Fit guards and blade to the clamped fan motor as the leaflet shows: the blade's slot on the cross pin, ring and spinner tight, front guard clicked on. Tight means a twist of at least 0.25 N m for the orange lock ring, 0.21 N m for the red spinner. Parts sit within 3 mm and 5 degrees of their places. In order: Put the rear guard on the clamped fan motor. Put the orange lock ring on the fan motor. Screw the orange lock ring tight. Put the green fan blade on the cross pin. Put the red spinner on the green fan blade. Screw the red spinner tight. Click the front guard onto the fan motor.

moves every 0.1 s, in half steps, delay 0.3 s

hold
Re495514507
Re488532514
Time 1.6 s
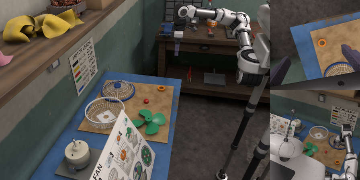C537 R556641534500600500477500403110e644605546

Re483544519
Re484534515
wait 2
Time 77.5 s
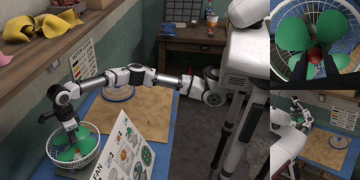C537 R428671393500600500445500584030e494630452

R500502500502616499500e502492499
R500500500502616499500
R500500500502616499500
R500500500502616499500e502496501
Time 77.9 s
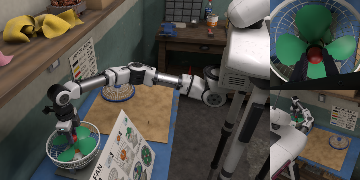C537 R428671393500600500516500599030e495629452

R500502500502618499500
R500502500501618498500e501492498
R500502500499616498500
R500502500499616498500
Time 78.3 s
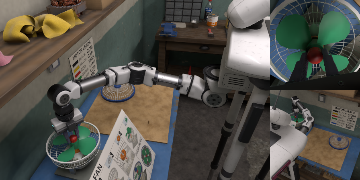C537 R428671393500600500584500555030e495628453

R500502500501618498500e501494498
R500502500501618498500
R500502500499616498500
R498502501500616500500e502494501
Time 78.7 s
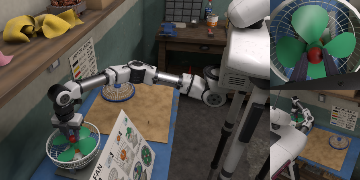C537 R428671393499600500597501475030e495627453

R498502501500616500500
R498502501500618500500e502490499
R498502501500618500500
R498502501500616500500e502492501
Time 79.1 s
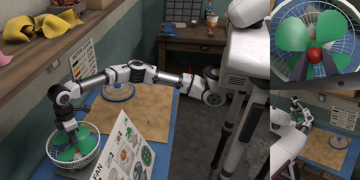C537 R428671393500600500546500411030e495626452

R498502501501616498500
R498502501501616498500e503488497
R498502501502618499500
R498502501502618499500
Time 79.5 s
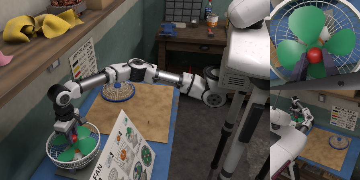C537 R428671393500600500464500407030e496624452

R498502501502616499500e504492501
R500502500502616499500
R500502500502616499500e504488499
R500502500502610499510
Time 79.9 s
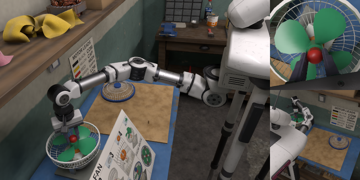C537 R428671393500600500407500464030e496623452

R500502500502570499500
R500502500499528498500
hold
R500500500500500500500
